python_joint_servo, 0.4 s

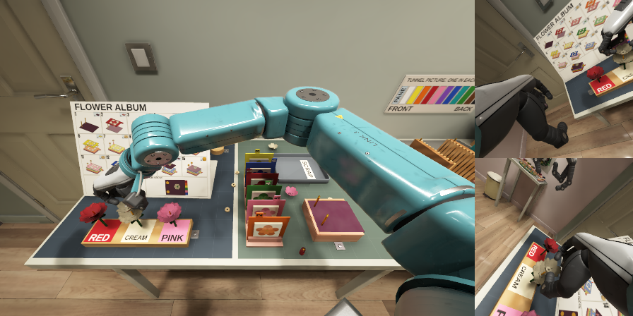R joints 106 17 -93 100 69 -51 39, 521 80 115, 3 10 -99, 60 79 9, 18, tips 17 23 106, 17 68 107, 6 44 68. L joints 129 76 -99 119 85 -70 32, 506 321 202, 0 0 -100, -97 23 0, 38, tips 15 -11 114, 15 -83 115, 6 -43 74. Torso joints 198. Base. Head -28 40. Camera 192 -40 460, 68 -36 -64, -47 -88 0
right.servo_j([1.856, 0.299, -1.620, 1.737, 1.206, -0.888, 0.680])
right.gripper.move(0.018)
right.move_thumb(0.017, 0.023, 0.106)
right.move_index(0.017, 0.068, 0.107)
right.move_middle(0.006, 0.044, 0.068)
left.servo_j([2.259, 1.333, -1.721, 2.082, 1.476, -1.218, 0.564])
left.gripper.move(0.038)
left.move_thumb(0.015, -0.011, 0.114)
left.move_index(0.015, -0.083, 0.115)
left.move_middle(0.006, -0.043, 0.074)
torso.move(0.198)
base.move(0.000, 0.000, 0.000)
head.move(-0.489, 0.698)

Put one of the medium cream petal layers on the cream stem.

right.servo_j([1.811, 0.315, -1.622, 1.730, 1.186, -0.840, 0.673])
right.gripper.move(0.016)
right.move_thumb(0.017, 0.024, 0.106)
right.move_index(0.018, 0.067, 0.107)
right.move_middle(0.006, 0.044, 0.069)
left.move_thumb(0.015, -0.010, 0.114)
left.move_index(0.015, -0.083, 0.116)
left.move_middle(0.006, -0.044, 0.073)
